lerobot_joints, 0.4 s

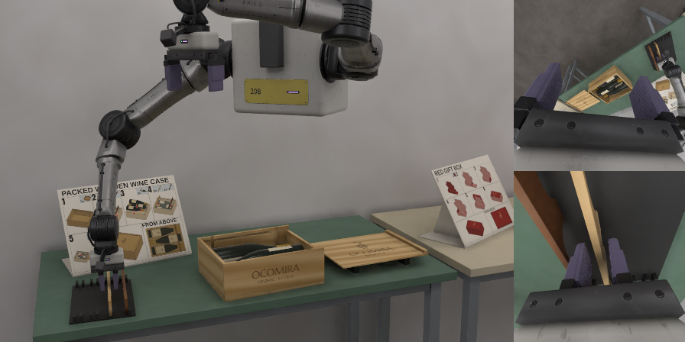R joints 41 48 -96 69 66 -40 -11, 396 -403 51, 0 0 -100, 72 -69 0, 27. L joints 105 22 -91 74 102 -98 52, 607 111 662, 0 0 -100, 0 -100 0, 94. Torso joints 694. Base. Camera 1602 873 748, -83 -52 -21, -52 85 -2
{"right_j1.pos": 40.6, "right_j2.pos": 47.9, "right_j3.pos": -96.1, "right_j4.pos": 69.3, "right_j5.pos": 66.4, "right_j6.pos": -40.1, "right_j7.pos": -11.5, "right_grip.pos": 28, "left_j1.pos": 104.6, "left_j2.pos": 22.2, "left_j3.pos": -90.8, "left_j4.pos": 73.9, "left_j5.pos": 101.8, "left_j6.pos": -98.2, "left_j7.pos": 52.5, "left_grip.pos": 100, "t1.pos": 694.5, "forward.pos": 0.0, "left.pos": 0.0, "turn_left.pos": 0.0}

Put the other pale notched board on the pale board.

{"right_j1.pos": 40.1, "right_j2.pos": 47.5, "right_j3.pos": -95.9, "right_j4.pos": 68.4, "right_j5.pos": 66.4, "right_j6.pos": -39.1, "right_j7.pos": -11.8, "right_grip.pos": 1, "left_j1.pos": 104.6, "left_j2.pos": 22.2, "left_j3.pos": -90.8, "left_j4.pos": 73.9, "left_j5.pos": 101.8, "left_j6.pos": -98.2, "left_j7.pos": 52.5, "left_grip.pos": 100, "t1.pos": 694.5, "forward.pos": 0.0, "left.pos": 0.0, "turn_left.pos": 0.0}
